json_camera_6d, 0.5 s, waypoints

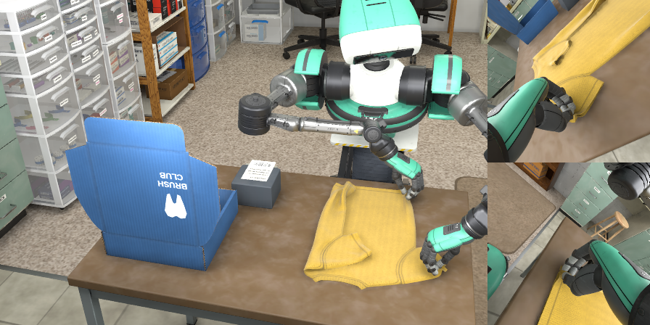R 470 84 1660, 6 87 49, 96 9 -28, 0, tips 16 43 121, 21 58 124, 4 58 123, -13 55 122, -28 58 109. L 469 245 1373, 5 87 49, 95 11 -28, 0, tips 15 -48 120, 21 -56 124, 4 -55 123, -13 -55 122, -27 -57 110. Base. Camera 926, -5 -87 -49
{"right": {"position": [0.470, 0.084, 1.660], "rotation": [0.285, -0.491, 0.823, 0.956, 0.088, -0.279], "gripper": 0.000, "thumb": [0.016, 0.043, 0.121], "index": [0.021, 0.058, 0.124], "middle": [0.004, 0.058, 0.123], "ring": [-0.013, 0.055, 0.122], "little": [-0.028, 0.058, 0.109]}, "left": {"position": [0.469, 0.245, 1.373], "rotation": [0.299, -0.483, 0.823, 0.953, 0.107, -0.283], "gripper": 0.000, "thumb": [0.015, -0.048, 0.120], "index": [0.021, -0.056, 0.124], "middle": [0.004, -0.055, 0.123], "ring": [-0.013, -0.055, 0.122], "little": [-0.027, -0.057, 0.110]}, "base": [0.000, 0.000, 0.000]}

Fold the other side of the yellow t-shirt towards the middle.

{"right": {"position": [0.464, 0.085, 1.663], "rotation": [0.289, -0.489, 0.823, 0.955, 0.087, -0.284], "gripper": 0.000, "thumb": [0.020, 0.072, 0.105], "index": [0.020, 0.037, 0.116], "middle": [0.005, 0.048, 0.120], "ring": [-0.013, 0.053, 0.122], "little": [-0.028, 0.055, 0.109]}, "left": {"position": [0.463, 0.246, 1.376], "rotation": [0.299, -0.485, 0.822, 0.953, 0.106, -0.285], "gripper": 0.000, "thumb": [0.020, -0.072, 0.105], "index": [0.020, -0.037, 0.116], "middle": [0.004, -0.047, 0.120], "ring": [-0.013, -0.053, 0.122], "little": [-0.027, -0.055, 0.110]}, "base": [0.000, 0.000, 0.000]}
